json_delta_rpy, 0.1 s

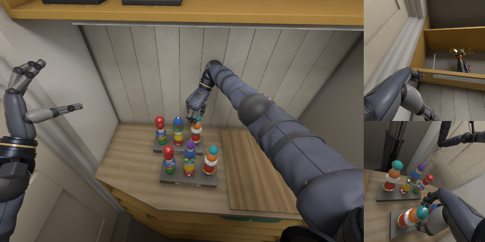R 618 -221 243, 0 0 -100, -55 84 0, 42, tips 15 18 125, 23 75 125, 6 75 126, -10 40 66, -21 39 59. L 517 182 554, 72 -69 -3, -41 -39 -82, 96, tips 15 12 123, 21 -106 124, 4 -106 125, -13 -107 122, -28 -104 102. Camera 127 -20 788, 66 -17 -73, -25 -97 0

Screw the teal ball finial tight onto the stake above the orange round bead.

{"right": {"rotation": {"roll": 0.0, "pitch": 0.0, "yaw": -0.7}, "grip": 0.34, "index": {"index_x": 0.0, "index_y": 1.5, "index_z": 0.0}, "middle": {"middle_x": 0.0, "middle_y": 1.3, "middle_z": -0.5}}}
